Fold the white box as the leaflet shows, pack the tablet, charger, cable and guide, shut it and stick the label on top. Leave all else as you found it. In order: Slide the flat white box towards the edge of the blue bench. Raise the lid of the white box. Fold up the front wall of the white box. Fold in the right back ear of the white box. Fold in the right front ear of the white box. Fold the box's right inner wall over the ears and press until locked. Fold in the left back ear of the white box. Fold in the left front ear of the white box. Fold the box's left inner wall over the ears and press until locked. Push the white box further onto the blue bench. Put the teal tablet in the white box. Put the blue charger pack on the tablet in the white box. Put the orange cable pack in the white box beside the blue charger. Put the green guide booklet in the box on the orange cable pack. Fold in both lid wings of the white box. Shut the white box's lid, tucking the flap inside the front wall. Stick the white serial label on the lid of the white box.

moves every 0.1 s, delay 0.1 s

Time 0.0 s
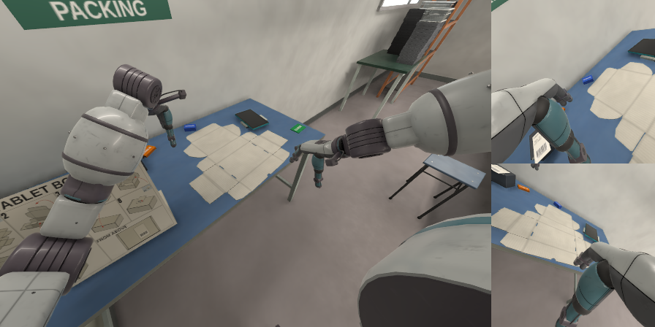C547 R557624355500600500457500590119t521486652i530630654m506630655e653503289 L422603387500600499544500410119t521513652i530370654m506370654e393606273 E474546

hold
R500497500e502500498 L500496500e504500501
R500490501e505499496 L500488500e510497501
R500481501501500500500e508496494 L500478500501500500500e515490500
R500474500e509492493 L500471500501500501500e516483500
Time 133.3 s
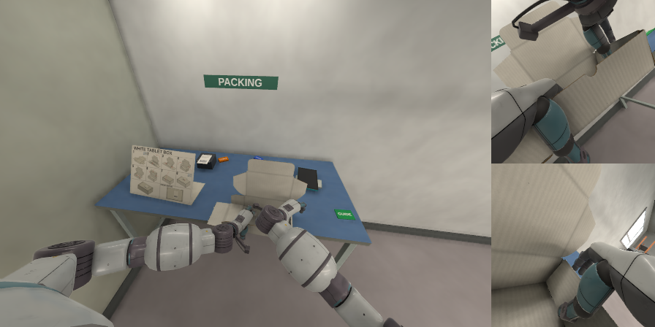C536 R558680381532591525577460549083t525506653i529609655m506609655e588650261 L502696380517592535460539417117t522509651i530374654m506370654e377626303 E517536

Lt500499500
hold
Li498514503m498508502
hold
hold
Lt501500500
hold
hold
Rt475510498
hold
hold
hold
Rt475510497
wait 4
R511513499
R508512499t475509496
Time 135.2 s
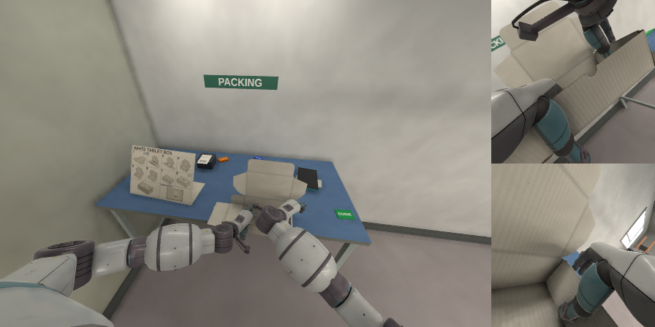C536 R558680381532591525577460549082t525507654i529609655m506609655e588650261 L502695380517592535460539417116t523508651i530374655m506370655e377626303 E517536

R504510500
R500507502 L497512501493499502500m498507501
R497505502 L497510501491500503500
R495505502t480506497 L496509501490500504500
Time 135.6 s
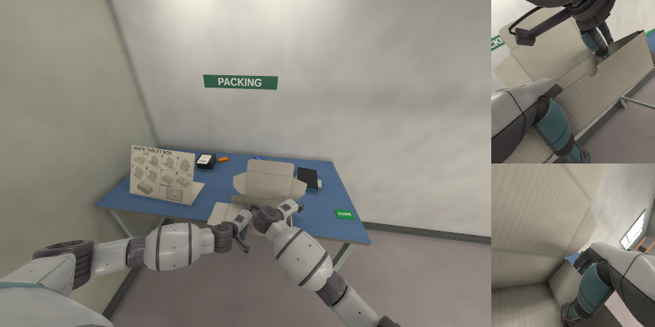C536 R555680382533591525576458550079t519510653i529609655m506609655e586651261 L501695379517592534460538417115t523508651i529375655m505370654e376626302 E517536

R496506501t484504498 L495508501488501504500
R499508500t488503498 L495507501486502504500
R502509499t491501499 L495508501486502504500i500512502
R504510499t493500499 L495509501488502504500m500505502
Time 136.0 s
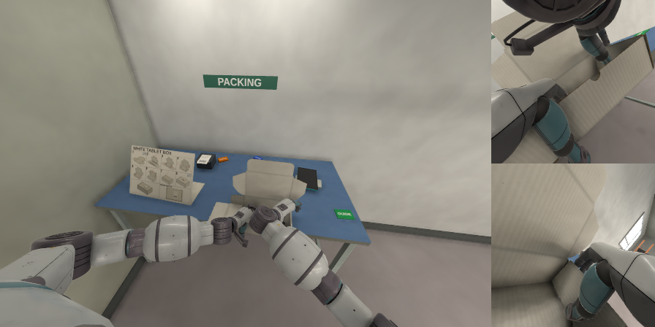C536 R553680383535590526575457550077t511512652i529609655m506609655e583651263 L501693380515595526456530416115t523509651i529376655m505371654e375621306 E517536

R508509499t495499500e510499496 L495510501489501503500t499500500
R512507498t497499500
R514507498t498499500
R513507498t499501500 L496511502m500507502
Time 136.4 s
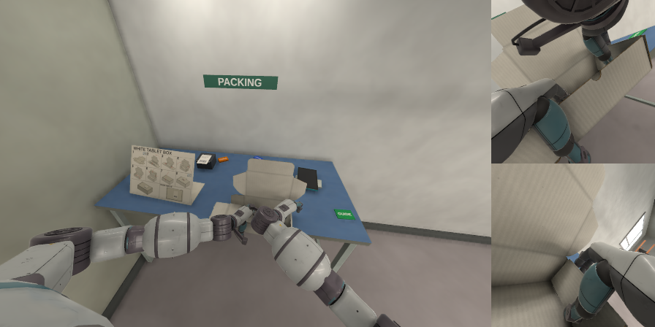C536 R555680382535590525575457551082t515507653i529609655m506609655e585650262 L500693379515596523454528415115t524509651i529376655m505369654e375619308 E517536

R512506498t498503500
R512506499t497504500 Lt498500500m500507502
R513507499t495506500
R513507499t494509500
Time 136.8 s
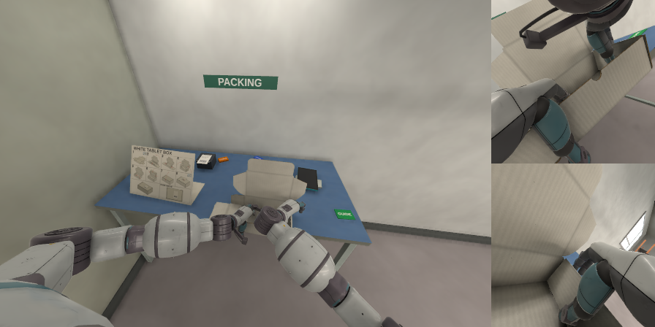C536 R558680381534591525575458551088t522501653i529609655m506609655e587650261 L500693380515596523455527415115t523509651i530377655m506369654e375619308 E517536

R513506499t492511500
R513506500t490514500
Rt488516500
R511507501t486518500 Lt498499500
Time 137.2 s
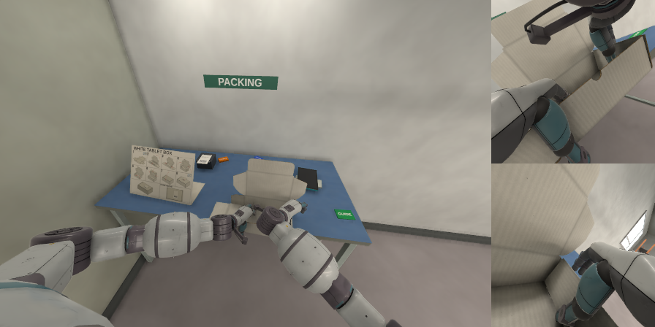C536 R559680381534591525575458551090t527498653i529609655m506609655e589650260 L500693380515596523454527415116t523509651i530377655m506369655e375619308 E517536

Rt485519500
Rt485521500
Rt484523499 Lm500507501
Rt484524499
Rt484525499
R511506501t483526499
Rt483527499
Rt483528498
Rt483529498
Rt483530498
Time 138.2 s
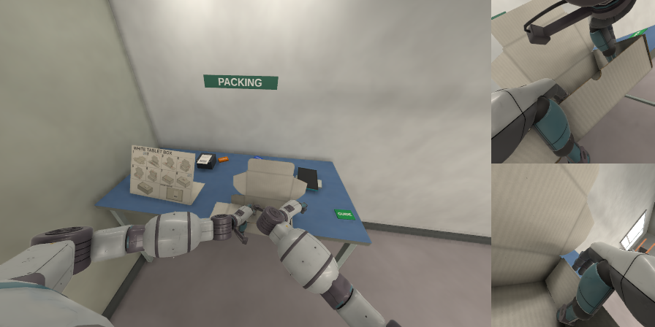C536 R559680381533591525576458550088t525501653i529609655m506609655e589651260 L501693380514596523455527415115t522509651i530377655m506369654e375619309 E517536

Rt483531497
Rt483531497
Rt483532497
Rt482532497
Rt482532497 Li498511502m499508502
Rt482532496
Rt482532496
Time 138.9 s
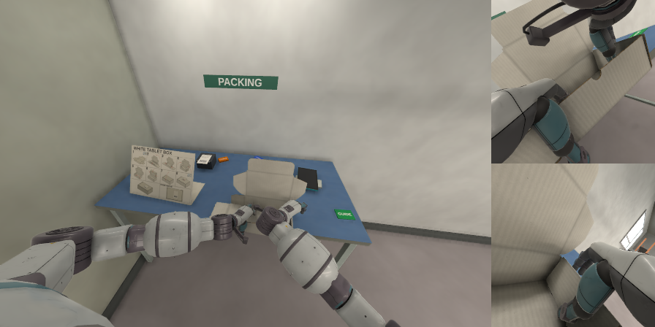C536 R559680381533591525576458550084t525505653i529609655m506609655e588651260 L501693380514596523455527415115t522509651i530377655m506369654e375619309 E517536

Rt482532496
hold
Rt481532496 Lt498500500
hold
Rt481531495
hold
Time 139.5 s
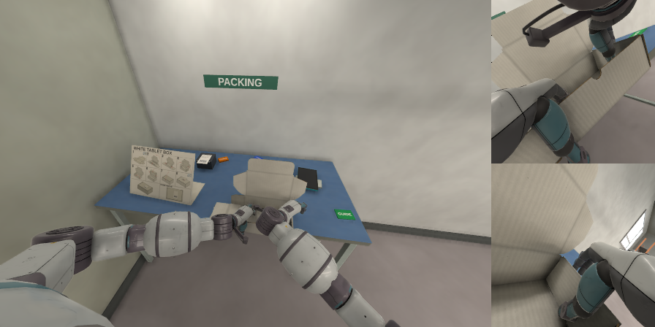C536 R559680381533591525576458550082t525507654i529609655m506609655e588651260 L501693380514596523454527415116t522509651i530376655m506369654e376619309 E517536

Rt480530495
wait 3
Rt479528495
hold
Lm500509501
hold
Rt479527495
hold
Lt499499500
Rt478526495 L495512501m499510502
hold
Lt499500500
Rt478526495
hold
Rt478525495
hold
Lm499511502
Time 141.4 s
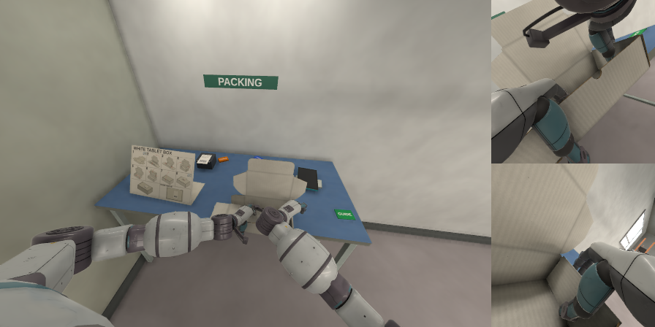C536 R559681381534591525576458550082t523507653i529609655m506609655e588651260 L501693379514596523454527415116t522509651i530376655m506369654e375619309 E517536

Rt478525495
hold
hold
Rt478525495
hold
Rt478524496
Li499511502
Lm500512502
hold
hold
hold
Lm499512502
hold
hold
hold
hold
Lm499513502
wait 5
R510503500 L495512501492501502500
R507503501 L494513501493501502500
R503502502t478524496 L493514502495502501500
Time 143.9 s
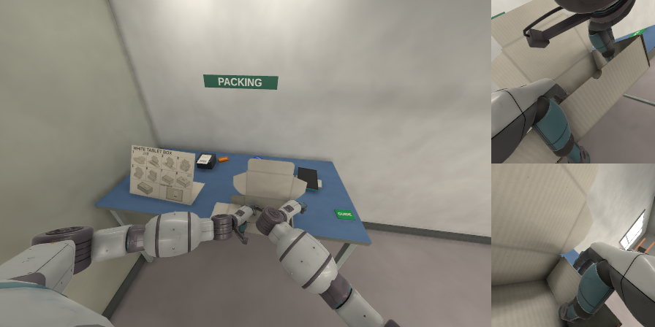C536 R559681381534591525576458550082t523507653i529609655m506609655e588651260 L501693379514596523454527416115t522509651i530376655m506369654e375619309 E517536

R499500503500497496500e504497503 L493515502496503500500m500513502
R498498503503498495500t482521496 L492516502497504500500
R499496502506498494500 L492516502497504500500
R501496501510498493500t489518497 L493516501496503501500
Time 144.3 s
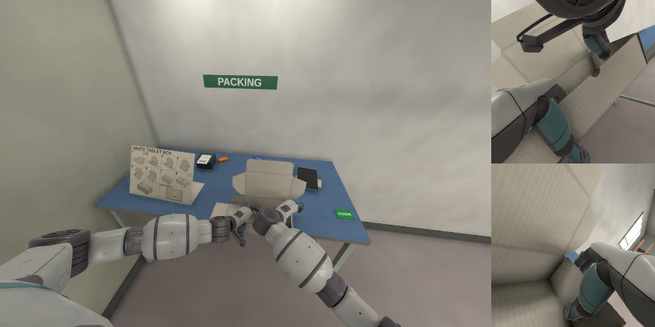C536 R556680382536589528575455549078t515511653i529609655m506609655e586651261 L500693380516595527451531419114t522509651i529377655m505371655e374619307 E517536

R502494500514498492500t491516497 L494516501496502501500e499493505
R502493500513494493500 Lt500499500e500493506
R502493501511490493500t495515498 Lm500511501
R501494500508486493500t497515499e530493489 Lm500510501
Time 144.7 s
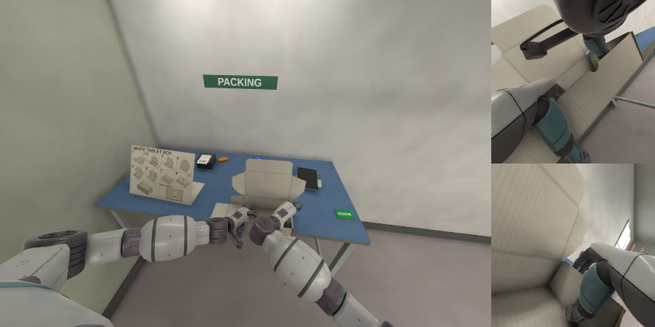C536 R554678382542580544569441542079t510510652i529609655m506609655e587652258 L499694381518594530449535421115t522509651i530376655m506371655e373619306 E517536

R499495500504483494500t499515499 L495514499
R500495500501482494500t501515500 Lt499500500m500510502
R500495501499483495500t502514500
R500496501498488496500t502514500
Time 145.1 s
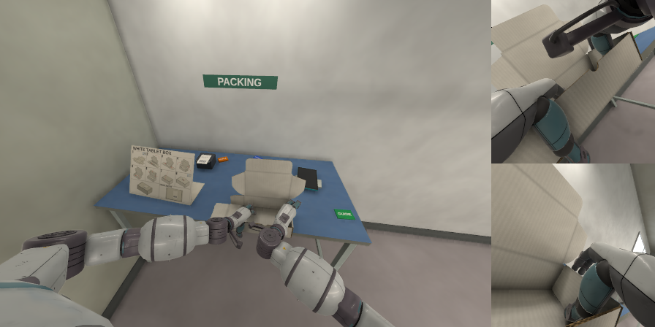C536 R553676382538572558554432550080t514508653i529609655m506609655e598649253 L499694381519594529449535421115t523508651i530375654m505370654e372619306 E517536

R500496502499493498500t501514500i501499500
R500498501499496499500t501509500 Lm501510502
Rt501501500
Rt501497500
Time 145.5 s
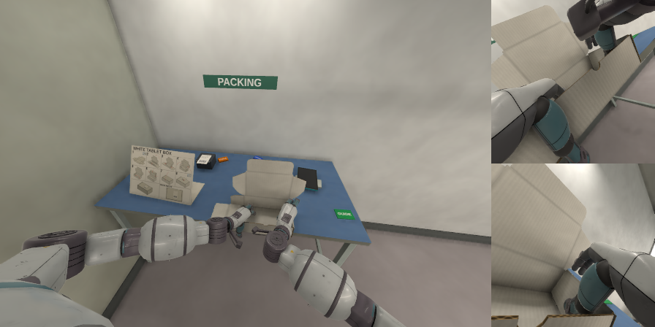C536 R553675383533572561546431556069t518520653i530609654m506609655e604646252 L499694381519594529449535421115t522509651i530376655m506370655e372619306 E517536

R500501502500499500500t501495500
Rt502493500
Rt501492500 Lm500510501
Rt500492500
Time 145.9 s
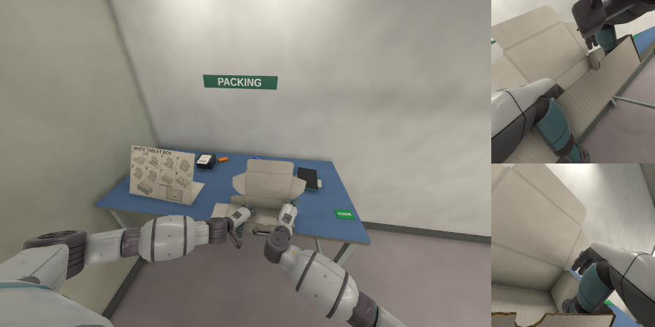C536 R553675383533572561545431557073t521516653i530609654m506609655e604646252 L499694381519594529449535421115t522508651i530376655m506370655e372619306 E517536

Rt500492500
Rt500493499
Rt499495499 Li498512503
Rt499496499
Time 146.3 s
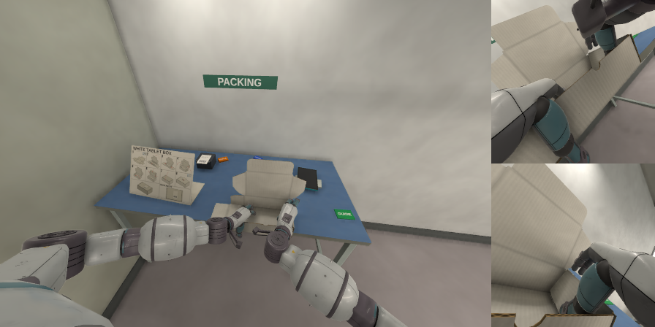C536 R553675383533572561545431557081t522508653i530609654m506609655e604646252 L499694381519594529449535421115t522508651i530375655m506370654e372619306 E517536

Rt498497500
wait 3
Rt498500500
hold
Rt498501500
hold
hold
Rt498501500
Rt498502500 Lm501511502
hold
hold
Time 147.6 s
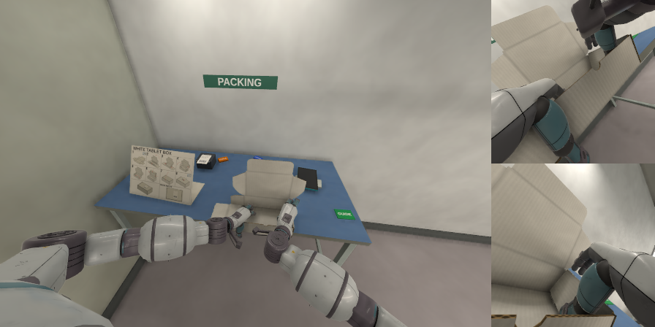C536 R553675383533572561545431557083t521506653i530609654m506609655e604646252 L499694381519594529449535421115t522508651i530375655m506370655e372619306 E517536

Rt498502499
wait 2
Li499512502
Lt501500500
hold
Rt499500500 Li498513503
Li498515503
Lt499500500i498514503
Rt499499501 Li498512502
hold
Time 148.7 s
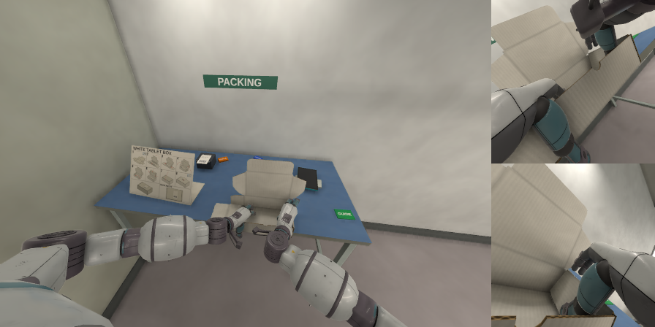C536 R553675383533572561545431557081t521508653i530609654m506609655e604646252 L499694381519594529449535421115t523508651i530375655m506370655e372619306 E517536

hold
Li498514503m500510501
hold
Rt499499499
Li498512502
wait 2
Li499514503
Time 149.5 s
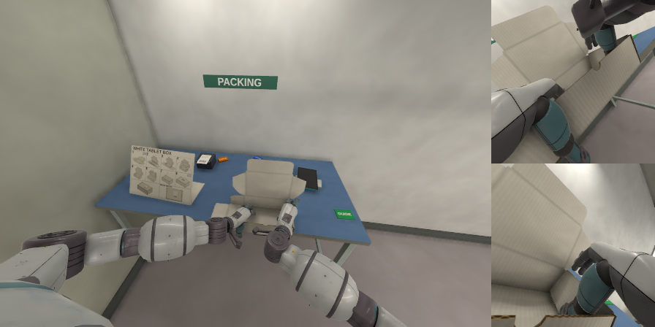C536 R553675383533572561545431557082t521507653i530609654m506609655e604646252 L499694381519594529449535422115t523509651i529375655m506370654e372619306 E517536

Li499512502
hold
Li499513503
Li499515504
hold
Li499512502m500509502
Li499510502
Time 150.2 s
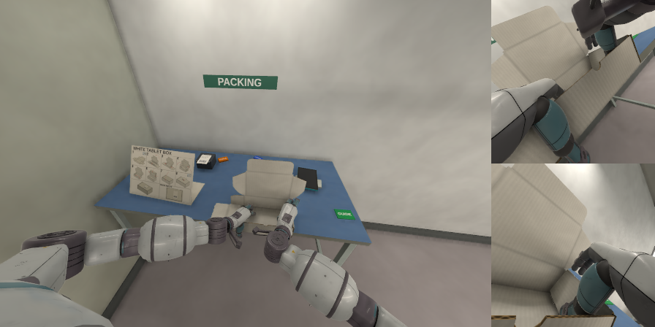C536 R553675383532572561545431557082t521507653i530609654m506609655e604646252 L499694381519594529449535422114t523509651i530376655m506371654e372619306 E517536

Li499509501
Li499507501
Li499505501m500507501
Li499504501
Rt498500500 Li499503500
Li499502500m500506501
Li499501500
Li499500500
Li499499500
Lt501500500i499499500
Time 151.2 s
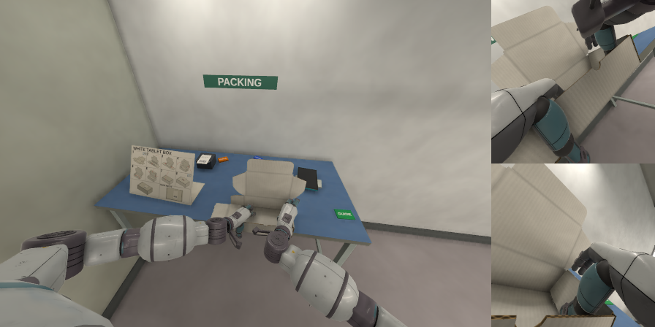C536 R553675383533572561545431557082t521507653i530609654m506609655e604646252 L499694380519594529449535421116t522509651i530375655m506370654e372619306 E517536

Li499499500
hold
Li499500500
R500502502499500500500 Li499500500
R500503502498499500500 Li499500500m499509502
R501504502496499500500t499500500 Lt499500500i499499500
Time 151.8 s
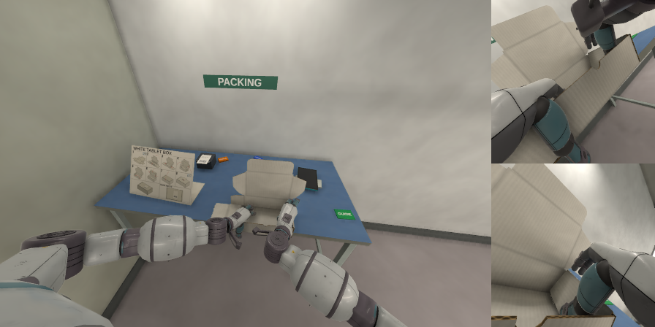C536 R553675383533572561545431557082t521507653i530609654m506609655e604646252 L499695380518594529448534422118t523509651i530372654m506368654e372619306 E517536

R502506502495498501500 Lm499510502
R502506503494498501500e506495502
R501506503494497501500e507494503 Li499498499
R501506503494497502500 Lm499511502
